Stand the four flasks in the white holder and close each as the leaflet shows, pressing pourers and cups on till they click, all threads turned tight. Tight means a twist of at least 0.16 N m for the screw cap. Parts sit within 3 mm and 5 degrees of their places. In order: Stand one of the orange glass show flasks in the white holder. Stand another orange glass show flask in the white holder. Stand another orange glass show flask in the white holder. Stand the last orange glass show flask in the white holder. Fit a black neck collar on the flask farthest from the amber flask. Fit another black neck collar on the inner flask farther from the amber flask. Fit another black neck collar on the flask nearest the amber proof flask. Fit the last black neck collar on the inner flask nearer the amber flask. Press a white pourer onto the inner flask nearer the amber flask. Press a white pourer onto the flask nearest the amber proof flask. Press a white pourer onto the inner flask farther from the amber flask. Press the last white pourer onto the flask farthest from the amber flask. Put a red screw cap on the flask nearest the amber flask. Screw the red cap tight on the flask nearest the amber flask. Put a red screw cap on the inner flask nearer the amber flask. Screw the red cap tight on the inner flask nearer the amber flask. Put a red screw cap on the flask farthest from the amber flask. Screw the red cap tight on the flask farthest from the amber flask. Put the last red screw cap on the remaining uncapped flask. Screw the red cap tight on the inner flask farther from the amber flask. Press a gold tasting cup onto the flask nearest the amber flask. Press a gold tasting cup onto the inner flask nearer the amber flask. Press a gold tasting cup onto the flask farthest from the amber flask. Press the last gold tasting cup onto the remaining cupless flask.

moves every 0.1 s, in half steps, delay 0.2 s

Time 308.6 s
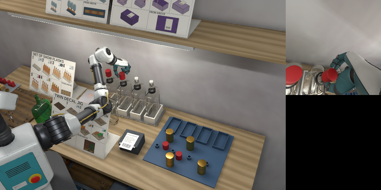C540 R446755606501600499574500567043t515518624i524576625m506576625r490540565l478539557e426743516

R497492497501400502500
R497492499501410504500
R500492500501418504500
R500494500501444504500
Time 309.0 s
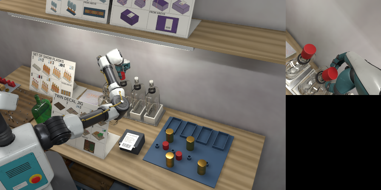C540 R446755605502600499512501599043t515518624i524576625m506576625r490540566l479539559e449732504

hold
hold
hold
R500496496t500503500i500497500m500497500
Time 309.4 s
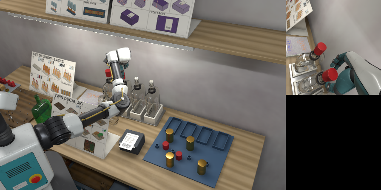C540 R445755605500600500472500596043t515518624i524576625m506576625r490540566l479539559e449728505

Rt500505500i500496500m500495500
hold
Rt500504500i500496500m500496500
Rt500503500m500496500
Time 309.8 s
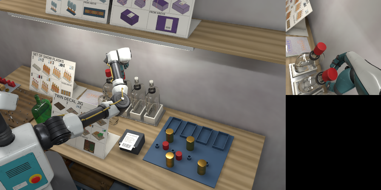C540 R446755605500600500472500596037t515521624i524573625m506572625r490540566l479539559e449728505

Rt500503500i500497500m500496500
Rt500499500i500496500m500501500
Rt500502500i500500501m500499500
Rt501513497i499496499m500494498r500500498l500500499
Rt502521495i499492498m500489497r500500497l500500497
Rl501500497
Rt501519495i499491498m500489497r500500497
Rr500500497l501501498
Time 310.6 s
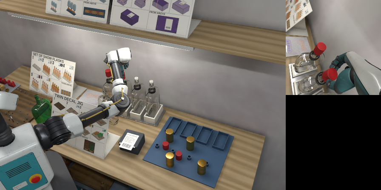C540 R446755605500600500472500596029t516525624i524569625m506569625r490540564l478539558e449728505

R499498496l500501498
R499502496r500500497l500500498
R499502496500524500500l500500498
R499502496500556500500t501521494i499491498m500489496r500501497l500501498
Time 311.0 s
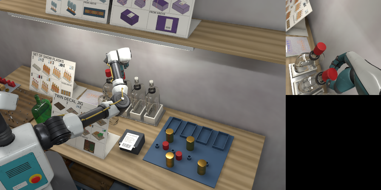C540 R446755605500600500472500596028t516525624i524568625m506568625r490540561l479540554e449728505

R499502496500578500500t502523493i498489497m500488495l500501498
R499504496500590500500t503526492i498488497m499486495r500501498
R497504497500600500500t503527491r500501499l500501499
R497504499500604500500m499486495
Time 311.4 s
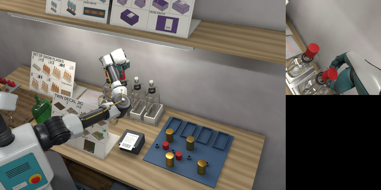C540 R446755605500600500511500599028t515525624i524568625m507568625r490541558l478541552e450730503

R497504499499606498500r500501499
R497504497497606499500
R495504498497604499500
R495502498497588499500i498487496r500502499
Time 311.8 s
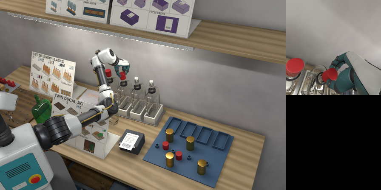C540 R446755605499600501579500561027t515526624i524568625m505568625r490542556l478542551e424743517

R494502496497570499500
R498502494499558498500
R499502496499554498500
R499502496499540498500
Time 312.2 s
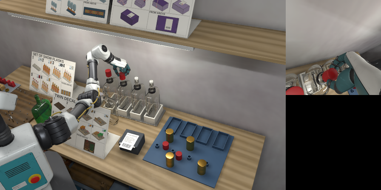C540 R445755606499600500598501518027t514525624i524567625m505568625r490543556l478542551e410736525

hold
R498502494499506498500
hold
hold
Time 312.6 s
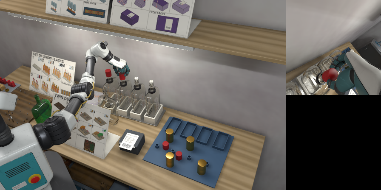C540 R445755606500600500600500496027t514525624i524567625m505568625r490543556l478542551e402725529

R500498494t504520495i499491498m500490497
R498496494t501506499i500497499m500497499
Rt500499500i500501500m500501500
R499496496500498500500t500497500i500503500m500503500
R500496496500480500500t500495500i500506500m500505500
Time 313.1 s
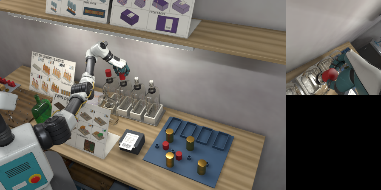C540 R445755606500600500600500495029t514524624i524568625m505569625r490543556l478542551e402725529

R500496494501460502500t501493500i499508500m500507500r500499502l500500503
R501496493500448500500t501495500i500505500m501505500r500498506l501498505
R500494494500446500500t501498500i500502500m501502500r500498504l501497504
R500496496500430500500r500498506l501498504
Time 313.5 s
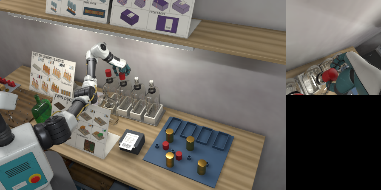C540 R445755606500600500599500513042t514518624i524575625m505575625r490543557l478542553e405731527

R499496496501412502500r500499505l500500502
R500496496501400502500l500500502
R500494496501396502500l500500502
R499494496501394502500r500500501
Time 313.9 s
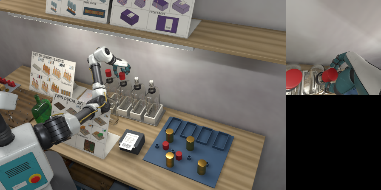C540 R446756605500600499580500561044t515517624i524576625m506576625r490540564l479540557e420742519

R497492497501396502500
R497492497501404502500
R497492499501412504500
R500494500501422504500
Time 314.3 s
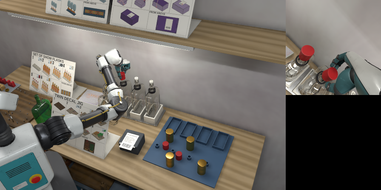C540 R446756605501600499519501598044t515517624i524576625m506576625r490540566l478539559e445736506

R500494500503446503500
hold
hold
hold
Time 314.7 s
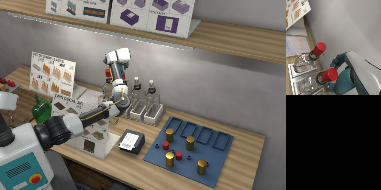C540 R445755605500600500473500596044t515517624i524576625m506576625r490540566l478539559e449728505

Rt500505500i500496500m500495500
R500496496500500500500
Rt500505500i500496500m500495500
R499498498t500504500i500496500m500495500
Rt500504500i500496500m500495500
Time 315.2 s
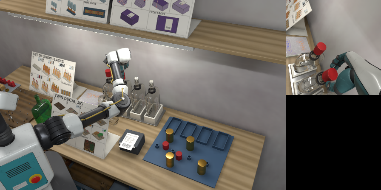C540 R446755605500600500473500596037t515521624i524573625m506572626r490540566l478539559e449728505

Rt500504500i500496500m500494500
Rt500503499i499499500m500498499
Rt501514497i499495499m500493497r500500498l500500499
Rt502525492i498490497m499489495r500500497l501500497
Rt503528490i499487496m499486494
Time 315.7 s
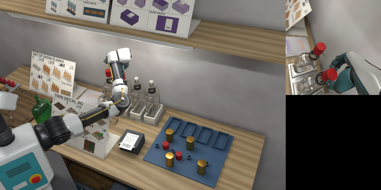C540 R446755606500600500473500596030t515523625i524570625m506568626r490540566l478539559e449729505

Rt503527491r500500497
Rt503527491i498486497m500486495r500500497l500500498
Rl500500498
R499498496r500500497l500501498
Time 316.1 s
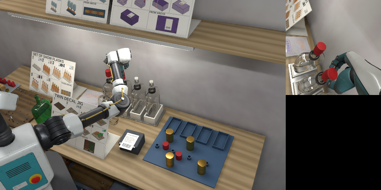C540 R446755605500600500473500596027t515526624i524569625m506567625r491540562l479539556e449729505

R499500496500504500500
R498502494500530500500r499501497l500501498
R499502496500558500500
R499502496500580500500
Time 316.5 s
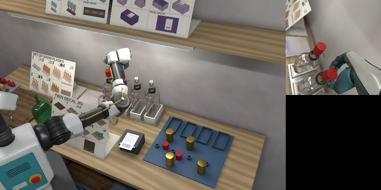C540 R446755606500600500476500597027t515525624i524568625m506567625r491540559l479540554e449729505

R499502496500592500500r500501499l500501498
R497502499500604500500
R497502499500606500500
R495502498498600501500r500501499
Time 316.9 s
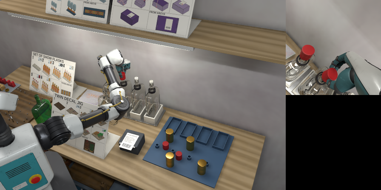C540 R446755605500600501531500595027t515525624i524568625m506567625r490541557l478541552e448733505

R492502497497568499500
hold
hold
Rt508528491r500501500
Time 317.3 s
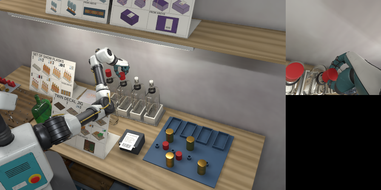C540 R445756606499600500577500564027t511525624i524568625m506568625r490542556l478542551e426743516

hold
hold
R499502496500518500500t509528491i498488496
R499502496500532500500
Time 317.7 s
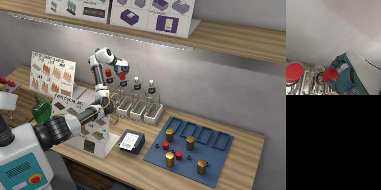C540 R446756605500600500577500564027t511525624i524568625m506568625r490543556l478542551e425743516

R499502496498540501500
R499502496498540501500
R499502496500528500500t510528490m499485494
hold
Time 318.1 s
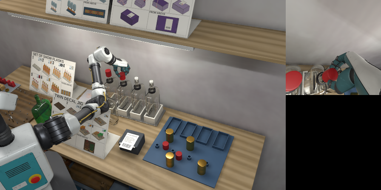C540 R446756605500600500588500547027t511525624i524567625m507568625r490543556l478542551e419742519

Rt512528490
hold
hold
R498500494498510501500t513529491
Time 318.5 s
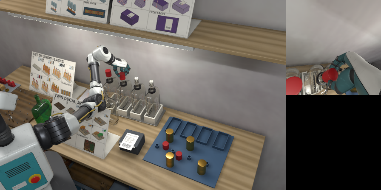C540 R446756606500600501592500540027t511525624i524567625m506568625r490543556l478542551e415741521

R498500494498518501500
R499500496500516500500
hold
hold
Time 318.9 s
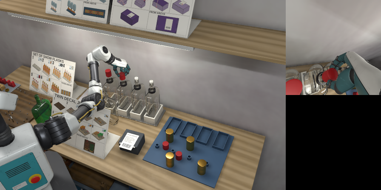C540 R446756605500600500594500534027t512525624i524567625m506567625r490543556l478542551e413740522

R499500496500510500500
R499500496498516501500t514529490
hold
hold
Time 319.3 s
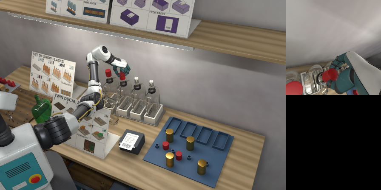C540 R446756606500600500595500531027t511525624i524567625m507568625r490543556l478542551e412739523

hold
R500498494500488500500t509515497i499494499m499492498
R500496494500476500500t499500500i499500500m500499500
R500496494502480499500t500498500i500502500m500502500
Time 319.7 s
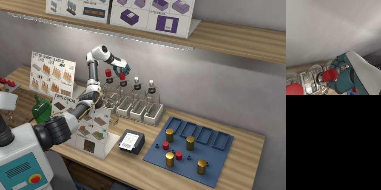C540 R445756606500600500596500529027t511525624i524567625m507568625r490543556l478542551e411738524

R499496496t499496500i500504500m500504500
Rt501490500i500510500m500511500r500499502l500499501
Rt503489500i500511500r500500504l501497503
Rt503494500i500506500m500506500r500499504l501498505
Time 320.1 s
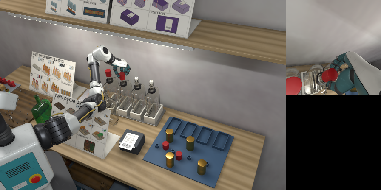C540 R446756605500600500592500540034t511521624i524571625m506571626r490543556l478542551e415741521

Rt502500500i500501500r500497504
Rt501502500r500498504l500500502
R500484496r500499505l500500503
R500464496
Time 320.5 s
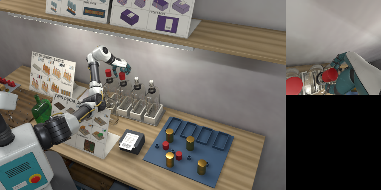C540 R445756606500600500592500539050t514514624i524579625m507579626r490541561l479539556e415741522

R499450496t501500500l500500503
R498448494
R498458494
R499476496
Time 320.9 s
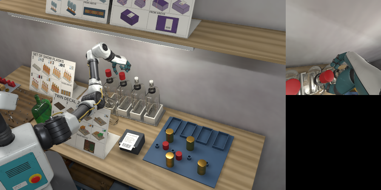C540 R445748605500600500592500539049t515515624i524578625m507579626r490540566l478539559e413737524

hold
hold
hold
B497498498
B491494496
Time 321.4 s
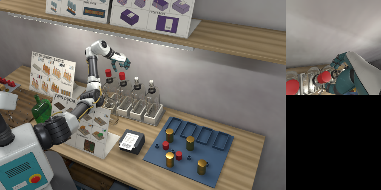C540 R445746606500600500592500539049t515515624i524578625m507579626r490540566l478539559e413735524

B485490493
B479485490
B474482487
R502496495 B469479485
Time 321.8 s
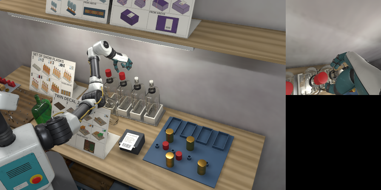C540 R450746603500600500592500538049t515515624i524578625m507579626r490540566l478539559e418735522

B467477484
B464475483
B463475482
B462474481
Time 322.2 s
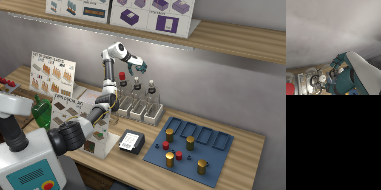C540 R473745592500600500594500534049t515515624i524578625m507579626r490540566l478539559e436735513

B463475482
B465476483
B468478485
B473482487
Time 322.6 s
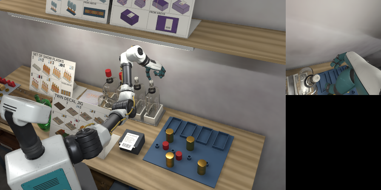C540 R500745577500600500596500529049t515515624i524578625m507579626r490540566l478539559e458735500

B478485489
B484488492
B489492495
B495497497
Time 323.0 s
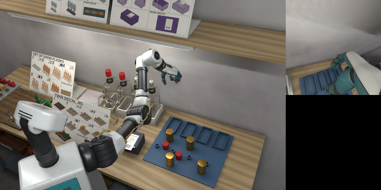C540 R520745564500600501597500525049t515515624i524578625m507579626r490540566l478539559e474735490

hold
hold
hold
hold
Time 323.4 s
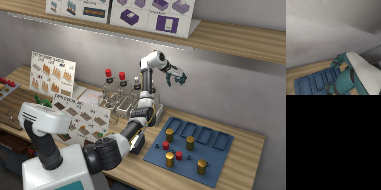C540 R524745561500600501597500524049t515515624i524578625m507579626r490540566l478539559e478735487

hold
R501496495500500500500
hold
hold
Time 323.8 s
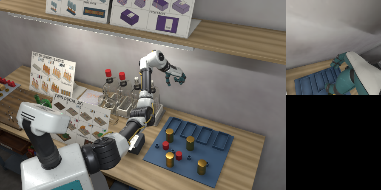C540 R524745562500600500597500524049t515515624i524578625m507579626r490540566l478539559e478735487

R493514485t500501500m500499499
R489534474
R484558458m500499500
R478576448
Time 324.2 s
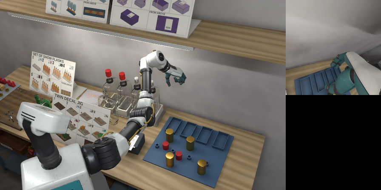C540 R523748560500600500597500524048t515515624i524578625m506578625r490540566l478539559e481739484

R475588438
R473590435498502501500
R470588434
R469586432
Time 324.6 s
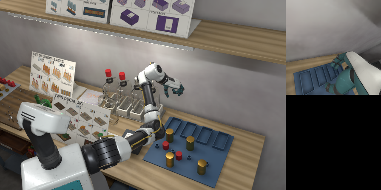C540 R519764550501600500597499524047t515516624i524578625m506578625r490540566l478539559e494751468

R469586430501502502500
R469584430501504502500
R470584427
R469582425498502501500
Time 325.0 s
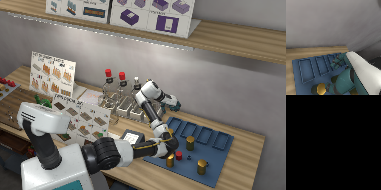C540 R514780539501600500597499523047t515516624i524578625m506578625r490540566l478539559e504752455

R472576426
R474570429
R481552446
R486534464
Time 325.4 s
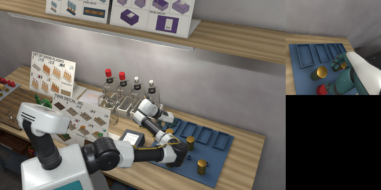C540 R509797524501600500598499521047t515516624i524578625m506578625r490540566l478539559e513748442

R491516482
R495506491
hold
hold
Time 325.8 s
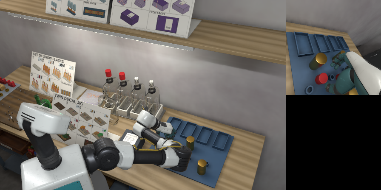C540 R506805516500600500598500521047t515516624i524578625m506578625r490540566l478539559e515748437

R497498499
hold
hold
hold
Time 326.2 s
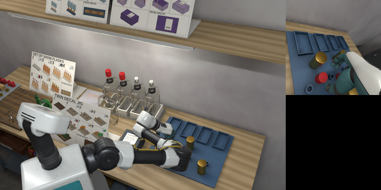C540 R506806515500600500598500521047t515516624i524578625m506578625r490540566l478539559e516748436

hold
R498498504
hold
R497498502
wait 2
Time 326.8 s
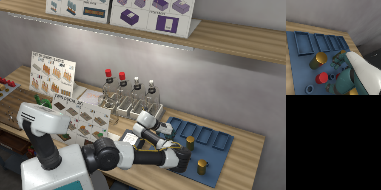C540 R506806516500600500598500522047t515516624i524578625m506578625r490540566l478539559e515749436

hold
R498514501
R500532500
R499550498
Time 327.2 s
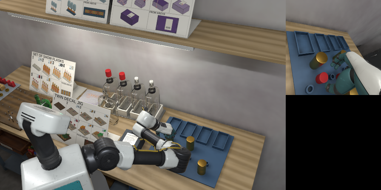C540 R506806516500600500598500522047t515516624i524578625m506578625r490540566l478539559e514751436

R497556499
R497550499
R497536499
R498516501
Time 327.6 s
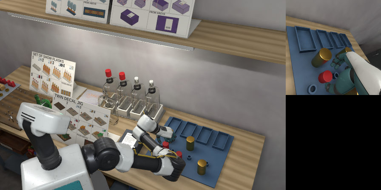C540 R506815516500600500598500521047t515516624i524578625m506578625r490540566l478539559e507762433

R497504499
hold
hold
R500498500t500505500i500495500m500495500
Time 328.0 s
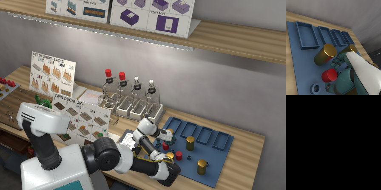C540 R506820516500600500598500521047t515516624i524578625m506578625r490540566l478539559e502767432

hold
R498500501i500495500m500495500
R497498499t500504500i500496500m500495500
R497498499t500504500i500496500m500495500
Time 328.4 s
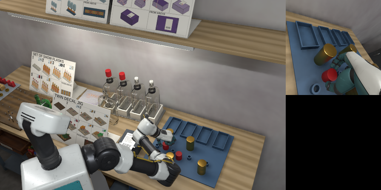C540 R506820516500600500598500521039t515520624i524574625m506573625r490540566l478539559e502767432

Rt500504500i500496500m500495500
Rt500504500i500496500m500498500
R497494499t500499500i500496500m500500499
R497478499t500501499i499500500m500498499
R497458502t501512497i499496499m500493498r500500499l501500499
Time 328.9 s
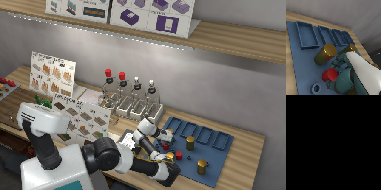C540 R506820516500600500598500521031t515523625i524569625m506569626r490540566l478539559e502767432

R488432512500494500500t502524494i499492498m499489497r500500497l501500497
R479414524498486501500t502530491i499487496m499486495
R473406544497476499500t502528491m499485494r500500497
R471410564497470499500i498486496m500484494r500500497l501500498
